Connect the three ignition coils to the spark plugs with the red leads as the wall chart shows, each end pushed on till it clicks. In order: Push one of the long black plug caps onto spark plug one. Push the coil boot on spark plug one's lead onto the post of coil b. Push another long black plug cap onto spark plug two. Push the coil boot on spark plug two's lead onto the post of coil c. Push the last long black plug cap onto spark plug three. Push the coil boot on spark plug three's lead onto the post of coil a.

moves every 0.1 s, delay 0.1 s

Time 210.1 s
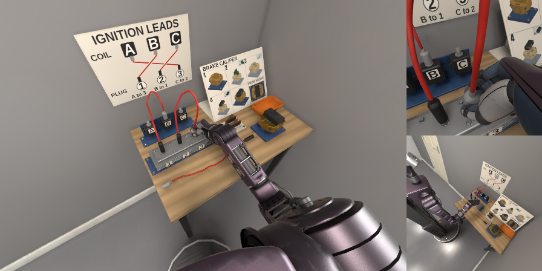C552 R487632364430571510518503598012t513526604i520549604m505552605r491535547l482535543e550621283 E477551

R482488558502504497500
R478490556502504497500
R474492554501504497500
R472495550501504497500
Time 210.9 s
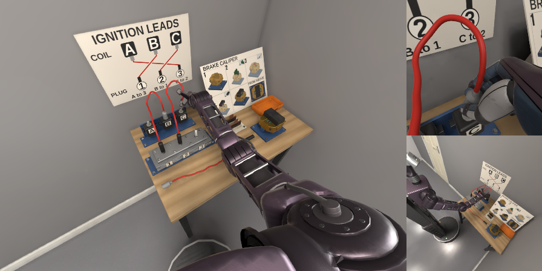C552 R471629400436575516525500597012t514526604i519549605m505552605r492536547l482535542e524601309 E477551

Rt500516495i499493498m500490496
R499500498t500513496i499495498m500492496
hold
Rt501513496m499491496
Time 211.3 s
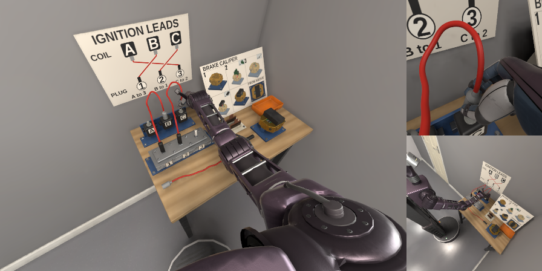C552 R470630400436575517525500597012t513526604i519549605m506553605r492536547l482535542e523600309 E477551

hold
hold
hold
hold
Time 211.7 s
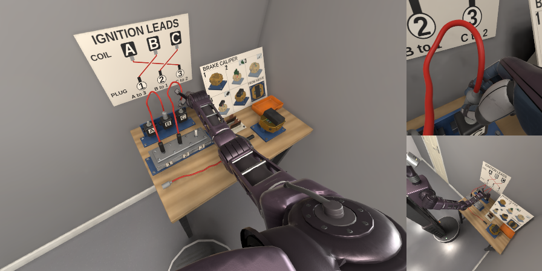C552 R470630400436575517525500597012t513526604i519549605m505552605r492536547l482535542e523600309 E477551

hold
hold
hold
hold
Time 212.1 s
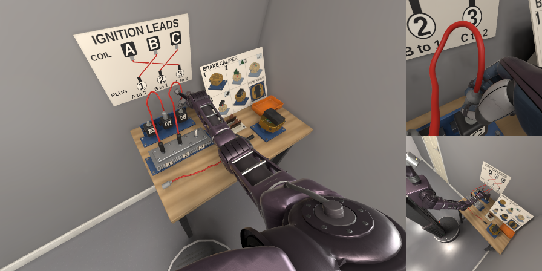C552 R470630400436575517525500597012t513526604i519549605m505552605r492536547l482535542e523600309 E477551

hold
hold
hold
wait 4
R498500499500501495500
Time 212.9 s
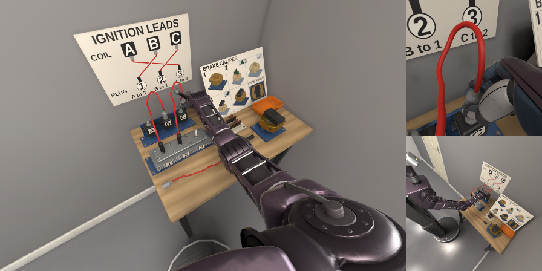C552 R470630400436575517525500597012t513526604i519549605m505552605r492536547l482535542e523600309 E477551

R498501500499501491500
R496502500498500488500
R497503500497500488500
R497505500498500492500
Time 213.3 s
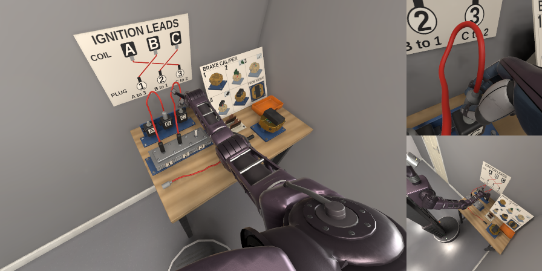C552 R470631400445582515526499597012t513526604i519549605m505552605r492536547l482535542e520597311 E477551

R498507499
R499505499
hold
hold
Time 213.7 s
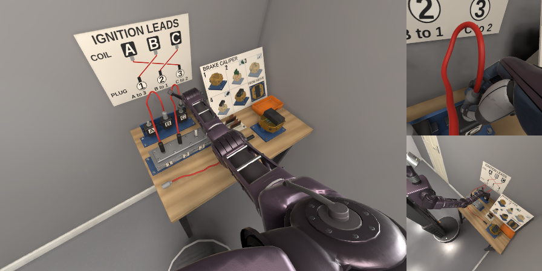C552 R470634401449585514526499597012t513526604i519549605m505552605r492536547l482535542e518596311 E477551

hold
hold
hold
R499499498
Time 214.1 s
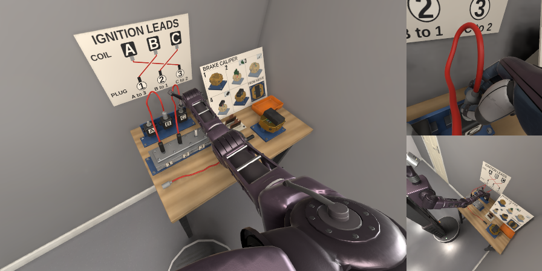C552 R470634401449585514526499597012t513526604i519549605m505552605r492536547l482535542e518596312 E477551

hold
R500499498
hold
hold
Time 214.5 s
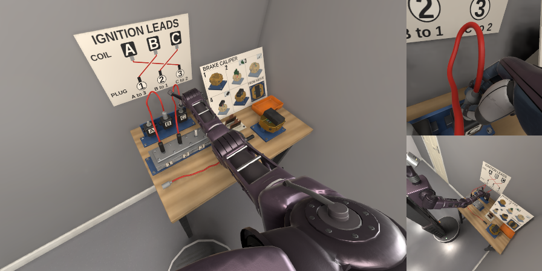C552 R470633400449585514526499597012t513526604i519549605m505552605r492536547l482535542e518596311 E477551

hold
R499501498502500498500t501519493i499491497m500487494
R498504497504500496500t501523491i499490496m500486493
R497508497505500494500t501524491i498489496m499485493
R498512498505500494500t502525490
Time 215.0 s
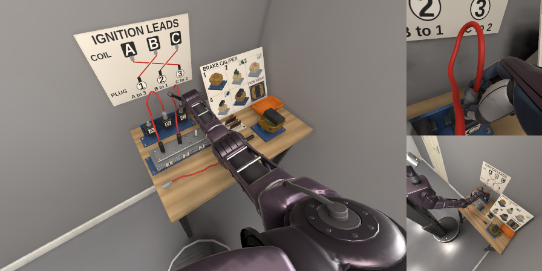C552 R470634400452586517526495597012t513526604i520548605m506552605r492536547l482535542e518597310 E477551

R499515498504500494500t502529487i497488495m499483491
R499517499504500494500t503531485i498485494m500482490
R500514498t502532484i498484493m499481490
Rt500533484m496482491
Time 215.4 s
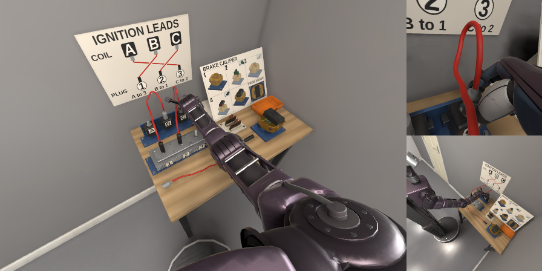C552 R469637401458588523525486596010t516526604i521548605m507551604r492536547l482535542e516598311 E477551

Rt499532484i495487494
Ri495490495m498481490
Rt501533483i495487494m497482493
Ri496487494m497483493
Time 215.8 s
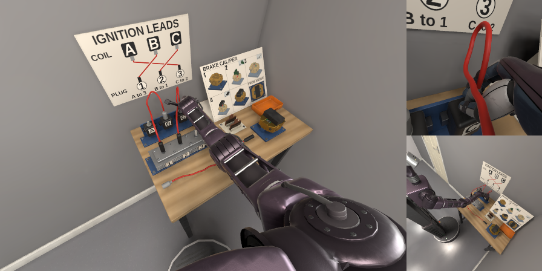C552 R469638401459588523525486596008t517528604i521545604m507552604r492536547l482535542e516598310 E477551

R500501499t499522490i496495497m498490496r500500501l500500502
R501496499t496501499i497507501m499503500r500499503l500499503
R505492496t495488501i498517501m499510501r500498507l500499505
R511486494501499500500t496485501i499516501m500511501r500499505l500499503
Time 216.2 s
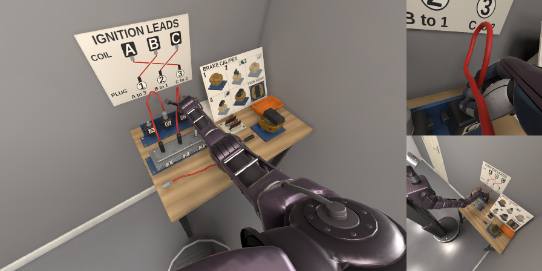C552 R470638400459588523524487596012t516527603i521549605m505555605r492535549l482534545e518599309 E477551

R517477491502495500500t496485500i499516500m500510500e529512496
R522470489503490500500t499494500i499506500m500504500r500500502l500500501
R529465488504486499500t500499500i500501500m500501500
R535463487505483498500t501502500i500498500m500499500r500500502l500500501
